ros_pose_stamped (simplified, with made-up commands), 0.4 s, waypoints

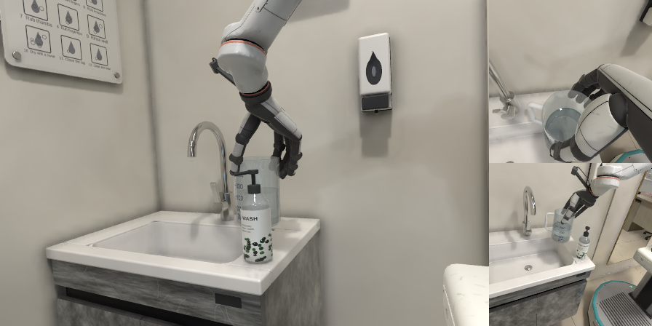R 548 -347 290, 43 -17 -89, -46 -89 -6, 101, tips 21 6 177, 30 127 178, 6 129 178, -18 122 173, -39 125 155. Camera 225 355 350, 45 -89 -6, -89 -45 -6
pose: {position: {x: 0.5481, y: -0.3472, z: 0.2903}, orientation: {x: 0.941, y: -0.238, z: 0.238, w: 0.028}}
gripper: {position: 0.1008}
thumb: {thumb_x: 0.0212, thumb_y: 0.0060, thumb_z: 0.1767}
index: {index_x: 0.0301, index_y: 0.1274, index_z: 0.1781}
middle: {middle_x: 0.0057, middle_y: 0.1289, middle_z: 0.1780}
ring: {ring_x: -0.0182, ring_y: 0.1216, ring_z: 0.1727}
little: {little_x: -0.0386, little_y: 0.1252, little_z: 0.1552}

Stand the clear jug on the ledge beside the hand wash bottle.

pose: {position: {x: 0.5337, y: -0.3517, z: 0.2932}, orientation: {x: 0.941, y: -0.240, z: 0.237, w: 0.030}}
gripper: {position: 0.0860}
thumb: {thumb_x: 0.0235, thumb_y: 0.0310, thumb_z: 0.1758}
index: {index_x: 0.0299, index_y: 0.1109, index_z: 0.1782}
middle: {middle_x: 0.0054, middle_y: 0.1193, middle_z: 0.1779}
ring: {ring_x: -0.0180, ring_y: 0.1204, ring_z: 0.1727}
little: {little_x: -0.0386, little_y: 0.1260, little_z: 0.1555}
